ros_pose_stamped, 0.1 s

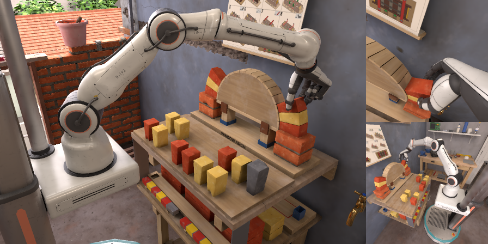R 783 -252 258, 0 20 -98, 100 -1 0, 57, tips 21 27 177, 34 106 178, 9 105 178, -14 61 80, -31 59 73. Base. Camera -155 -823 709, 52 72 -46, 81 -58 -1
pose: {position: {x: 0.7830, y: -0.2519, z: 0.2578}, orientation: {x: -0.707, y: -0.700, z: -0.072, w: 0.070}}
gripper: {position: 0.0573}
thumb: {thumb_x: 0.0214, thumb_y: 0.0268, thumb_z: 0.1766}
index: {index_x: 0.0337, index_y: 0.1057, index_z: 0.1783}
middle: {middle_x: 0.0090, middle_y: 0.1051, middle_z: 0.1781}
ring: {ring_x: -0.0144, ring_y: 0.0609, ring_z: 0.0797}
little: {little_x: -0.0313, little_y: 0.0592, little_z: 0.0726}
base: {forward: 0.0000, left: 0.0000, turn_left: 0.000}

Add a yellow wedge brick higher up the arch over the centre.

pose: {position: {x: 0.7828, y: -0.2692, z: 0.2750}, orientation: {x: -0.713, y: -0.695, z: -0.071, w: 0.052}}
gripper: {position: 0.0694}
thumb: {thumb_x: 0.0214, thumb_y: 0.0206, thumb_z: 0.1766}
index: {index_x: 0.0336, index_y: 0.1115, index_z: 0.1783}
middle: {middle_x: 0.0090, middle_y: 0.1119, middle_z: 0.1781}
ring: {ring_x: -0.0139, ring_y: 0.0570, ring_z: 0.0865}
little: {little_x: -0.0302, little_y: 0.0560, little_z: 0.0793}
base: {forward: -0.0001, left: -0.0001, turn_left: 0.000}
